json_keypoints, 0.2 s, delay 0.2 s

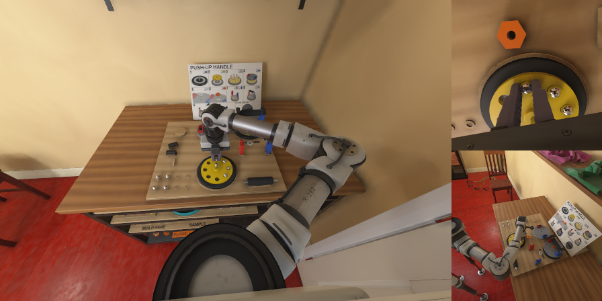R 668 6 52, 0 0 -100, 0 -100 0, 15. Base. Head -4 49. Camera 248 -6 576, 66 -5 -75, -7 -100 0
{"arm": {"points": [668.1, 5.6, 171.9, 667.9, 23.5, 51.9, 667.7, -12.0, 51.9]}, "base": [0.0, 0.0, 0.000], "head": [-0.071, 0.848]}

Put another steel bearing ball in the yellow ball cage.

{"arm": {"points": [668.1, 6.2, 171.9, 668.0, 31.6, 51.9, 667.7, -18.8, 51.9]}, "base": [0.2, 0.0, 0.000]}
